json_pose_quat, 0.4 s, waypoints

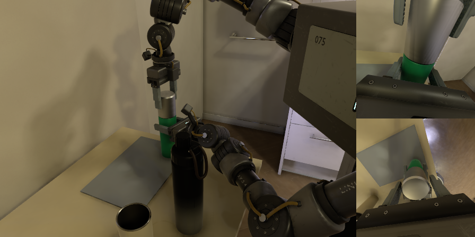R 462 -307 218, 0 0 -100, -70 -71 0, 71. L 470 -317 127, 60 -79 -14, -80 -61 0, 60. Base. Camera 541 475 580, -13 -87 -48, -98 17 -4
{"right": {"position": [0.462, -0.307, 0.218], "rotation": [0.001, 0.926, -0.378, 0.000], "gripper": 0.071}, "left": {"position": [0.470, -0.317, 0.127], "rotation": [0.291, 0.675, -0.336, 0.589], "gripper": 0.060}, "base": [0.000, 0.000, 0.000]}

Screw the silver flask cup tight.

{"right": {"position": [0.461, -0.307, 0.219], "rotation": [0.001, 0.998, 0.066, 0.001]}, "left": {"rotation": [0.290, 0.674, -0.336, 0.591], "gripper": 0.050}}
